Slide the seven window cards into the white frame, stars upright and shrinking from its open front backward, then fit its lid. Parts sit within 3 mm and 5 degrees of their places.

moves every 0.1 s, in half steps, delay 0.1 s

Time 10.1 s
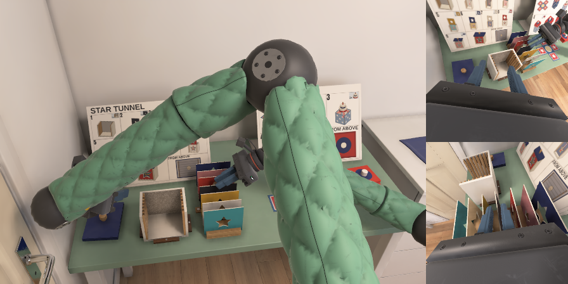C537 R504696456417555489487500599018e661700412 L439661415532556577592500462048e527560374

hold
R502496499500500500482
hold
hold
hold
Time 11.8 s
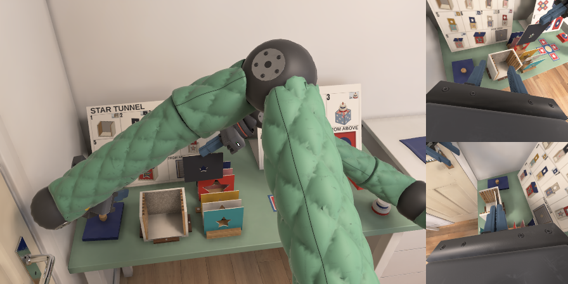C537 R489662453418557489487500599002e647679420 L439661415532556577592500462048e527559374

R398502476501502495500e395472483
R400504475501502495500e395474478
R405506477501502495500
R426504481
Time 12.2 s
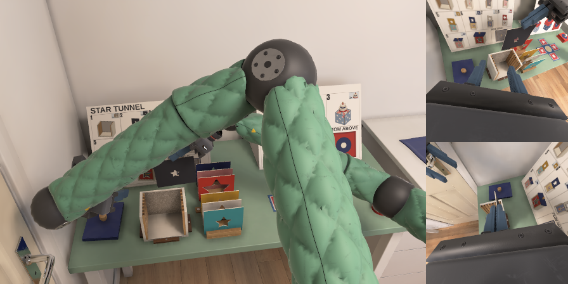C537 R468663449421560489487500599002e627672417 L439661415532556577592500462048e528559374

R451500487502500499500
R478500494502500499500
hold
hold
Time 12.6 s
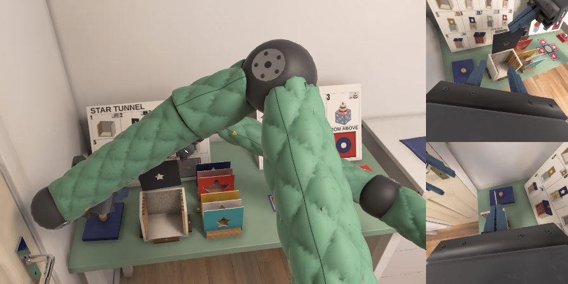C537 R458664447422562490487500599002e616668414 L439661415532556577592500462048e528559374

hold
R502506496500502500500
R502516496
R499522498
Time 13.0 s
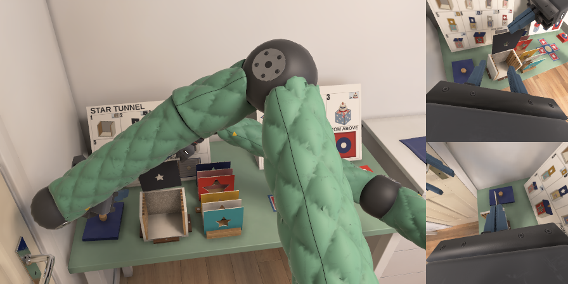C537 R458665447422562490487500599002e616668414 L439661415532556577592500462048e528559374

R499520498
R503524498499500505500
R512532500499500510500
R517548502499500510500
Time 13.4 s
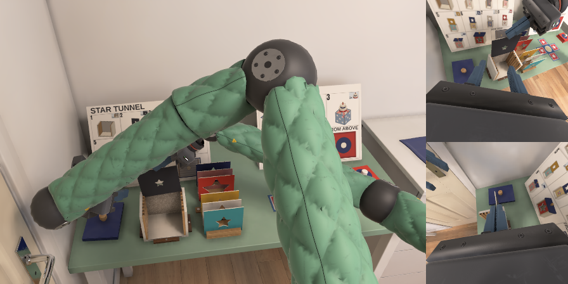C537 R458671447421560490488500599002e616672413 L439661415532556577592500462048e528559374

R516562500499500510500
R511574498498500508500
R505574497
R502560499
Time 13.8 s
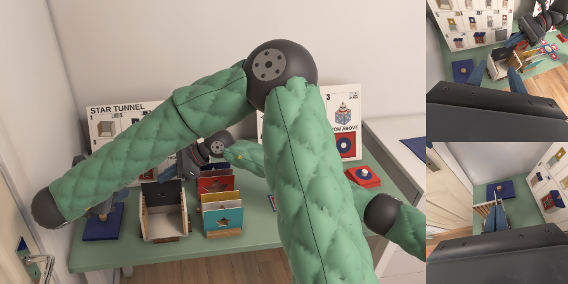C537 R460685447417555489488500599002e621683412 L439661415532556577592500462048e528559374

R502542499
R502522496
R503510498500500500517
hold
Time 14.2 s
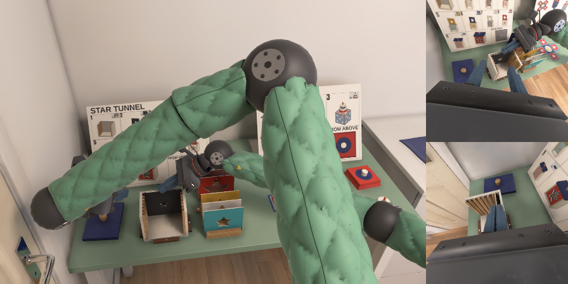C537 R460693447417555489488500599002e622689410 L439661415532556577592500462048e528559374

hold
hold
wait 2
R511484498e493502495
R524472502e503500501
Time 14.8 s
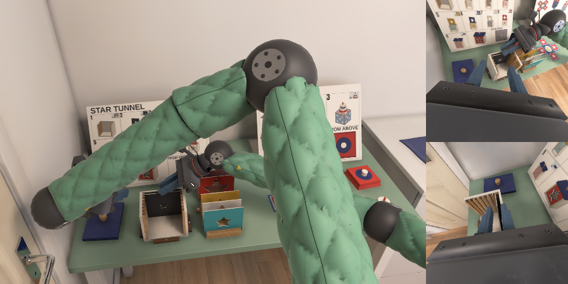C537 R460694447417555489487501599019e622689409 L439661415532556577592500462048e528559374

R546464515
R567466531
R579476544
R586490556
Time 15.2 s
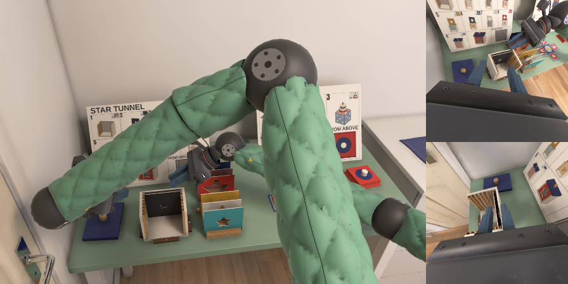C537 R470687452417555489488500599019e628688412 L439661415532556577592500462048e528559374

R585496559
R586498561501498502500
R585496559
R588502560
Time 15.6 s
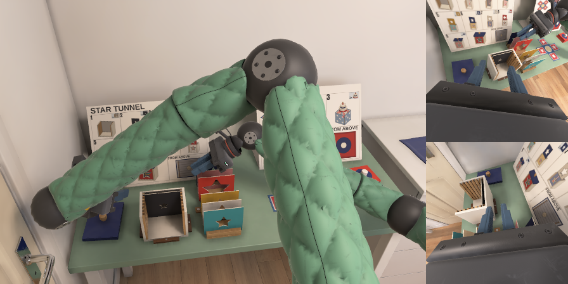C537 R487687464417555489487500599019e641689415 L439661415532556577592500462048e527559374

R575516549
R557536538
R534542522e502528487
R510534506
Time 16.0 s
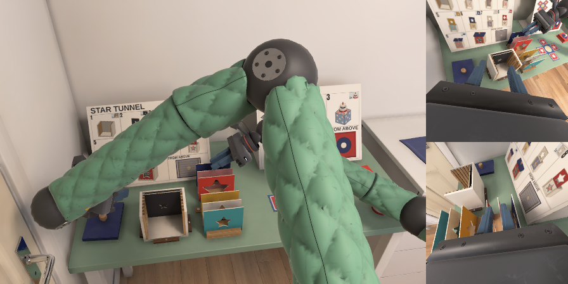C537 R501693474417554489487500599019e652691416 L439661415532556577592500462048e527559374

R501518497
hold
hold
hold
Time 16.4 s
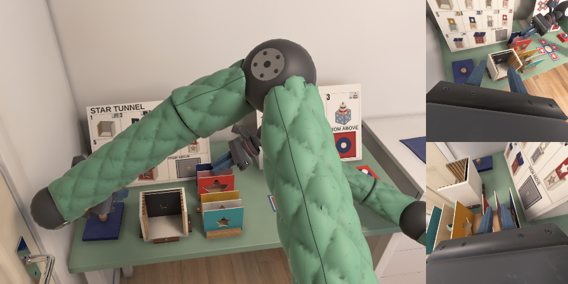C537 R502697474417554489487500599019e652694414 L439661415532556577592500462048e527559374

hold
R502496499500500500482
hold
hold
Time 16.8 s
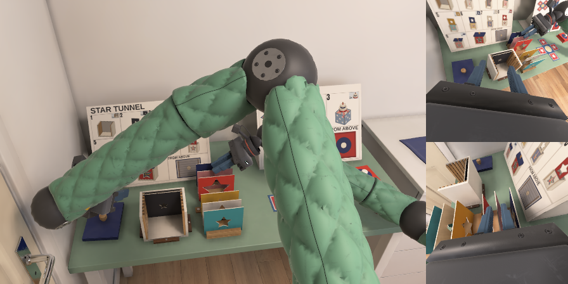C537 R502696474417555489487500599009e652694414 L439661415532556577592500462048e527559374

hold
R503486498
R503466498
R502436496
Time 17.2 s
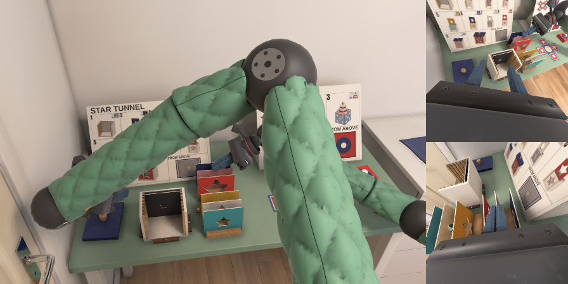C537 R502695474417555489487500599002e652694414 L439661415532556577592500462048e527559374

R502408496
R497386495
R490380492
R472394477
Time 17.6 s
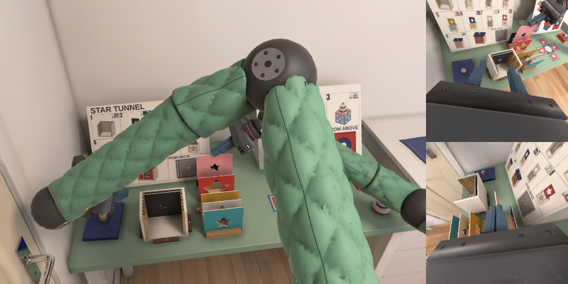C537 R501676474417554489487500599002e651686418 L439661415532556577592500462048e527559374

R448414459501500497500
R427448443501500495500
R414474437501500495500
R410494432501500495500e417486486
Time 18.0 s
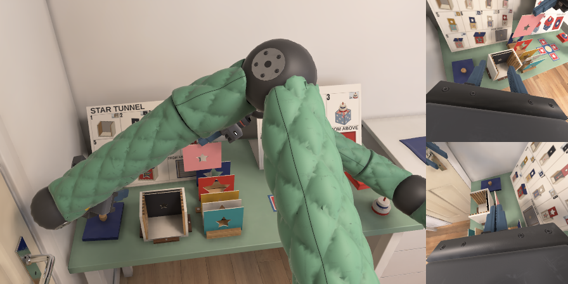C537 R489662465418557489487500599002e643674420 L439661415532556577592500462048e527559374

R408502429501500495500e412494480
R410504430e412492480
R411504431501502495500e415484478
R421504440
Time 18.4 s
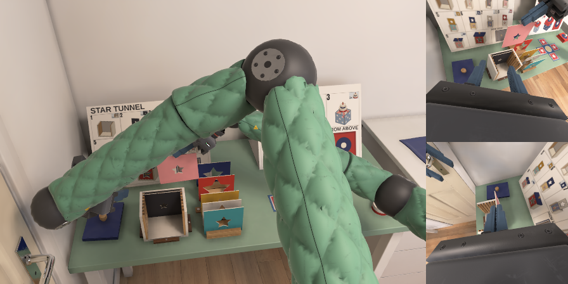C537 R470663452420560489487500599002e628672418 L439661415532556577592500462048e528559374

R444502456501500497500
R469500474 L503496498
R488496488
hold
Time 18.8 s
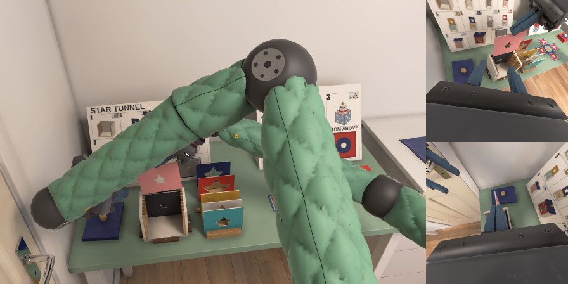C537 R458664444422561490487500599002e617669415 L439661415532556577592500462048e528559374

hold
hold
R502508496
R503520498499502498500
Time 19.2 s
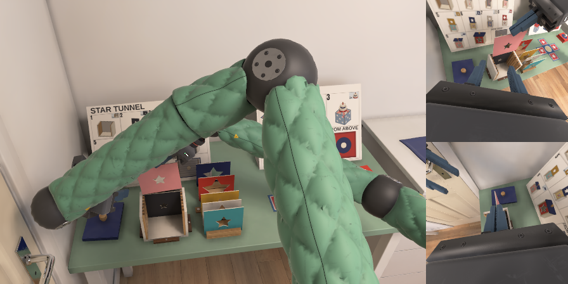C537 R458664444422561490487500599002e617669415 L439661415532556577592500462048e528559374

R502524499
R499520498500500500500
R503524498500500504500
R511532498499500510500
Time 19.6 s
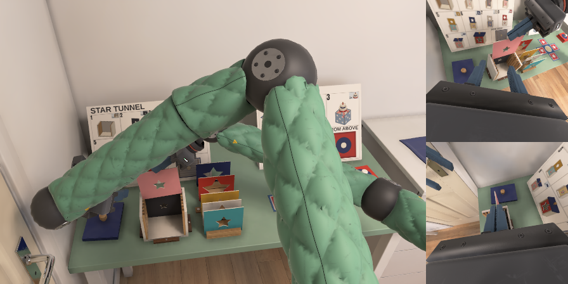C537 R458670444422562490487500599002e617671414 L439661415532556577592500462048e528559374

R514548501498500513500
R514562501500500512500
R511572498500500507500
R506574499
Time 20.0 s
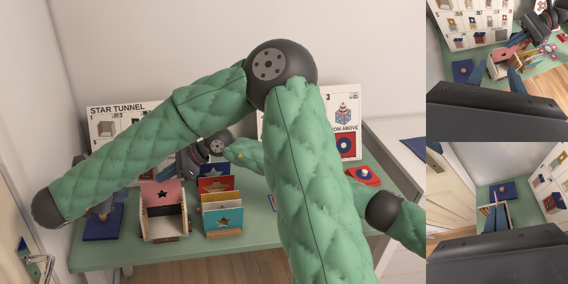C537 R460681444417556490488500599002e622681412 L439661415532556577592500462048e528559374

R503560498
R502538499
R503520498
R503508498501500502517
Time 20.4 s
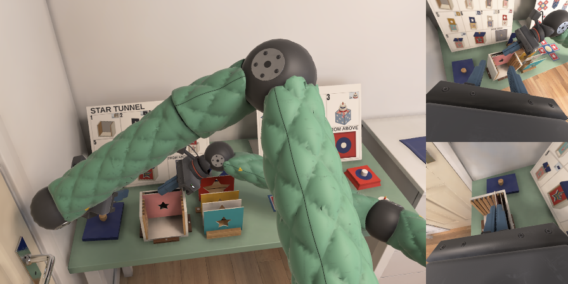C537 R460693444417555489487500599002e623688410 L439661415532556577592500462048e528559374

hold
R502498499500500500500
hold
hold
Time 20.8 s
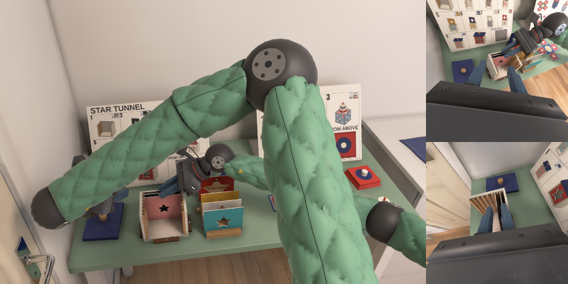C537 R460694444417555489487500599019e624689410 L439661415532556577592500462048e528559374

hold
hold
R503494498
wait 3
R511486498
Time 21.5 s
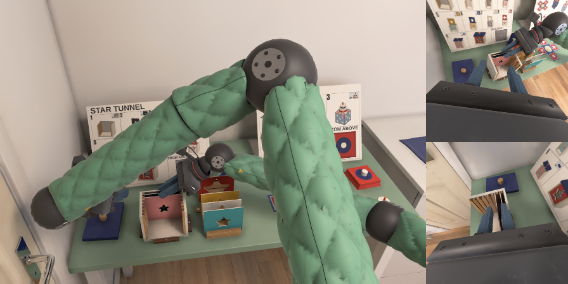C537 R460694444417555489487500599019e623689410 L439661415532556577592500462048e528559374

R522474499
R548464495e527506507
R569464487
R587476479
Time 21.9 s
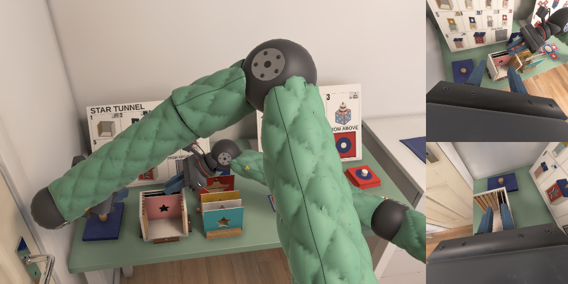C537 R467689444417555490488500599019e628689411 L439661415532556577592500462048e528559374

R597488471
R603498466
R602498464500498500500
R602498464
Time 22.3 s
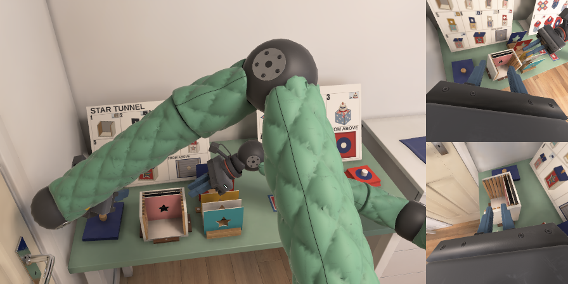C537 R486687438417555490488500599019e646693414 L439661415532556577592500462048e528559374

R600502465
R585520471
R566538478
R536544486
